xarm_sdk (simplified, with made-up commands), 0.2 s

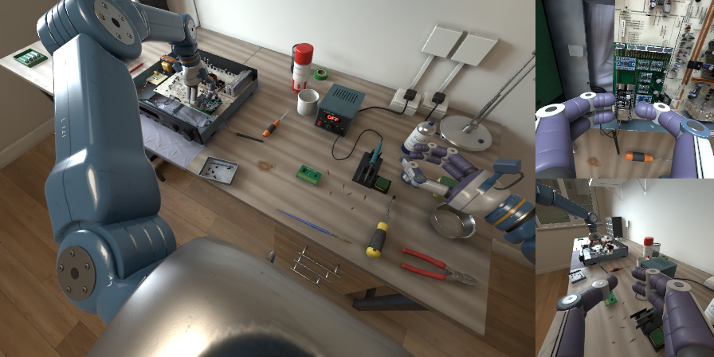R 517 -79 240, 41 90 -17, 91 -41 0, 19, tips 0 -18 145, 12 17 147, -12 18 147. L 565 556 74, 0 -7 -100, 100 3 0, 24, tips 0 21 129, 12 -19 130, -12 -21 130. Camera 135 36 606, 44 27 -86, 52 -86 -1
right.set_servo_cartesian([516.8, -79.3, 240.2, -179.2, -80.1, 64.8])
right.set_gripper_position(126)
right.move_thumb(0.0, -18.2, 145.5)
right.move_index(11.5, 17.5, 146.7)
right.move_middle(-11.5, 17.7, 146.7)
left.set_servo_cartesian([565.0, 556.1, 74.4, -179.9, 4.0, 91.8])
left.set_gripper_position(161)
left.move_thumb(0.0, 21.1, 129.0)
left.move_index(11.5, -19.1, 130.4)
left.move_middle(-11.5, -20.6, 129.9)

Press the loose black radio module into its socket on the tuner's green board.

right.set_servo_cartesian([517.1, -79.2, 239.9, -179.1, -80.1, 64.8])
right.set_gripper_position(127)
right.move_thumb(0.0, -18.9, 145.2)
right.move_index(11.5, 18.2, 146.2)
right.move_middle(-11.5, 18.4, 146.2)
left.set_servo_cartesian([566.8, 550.1, 74.5, -180.0, 6.2, 90.8])
left.set_gripper_position(120)
left.move_thumb(0.0, 19.3, 128.9)
left.move_index(11.5, -14.1, 130.4)
left.move_middle(-11.5, -16.5, 129.9)
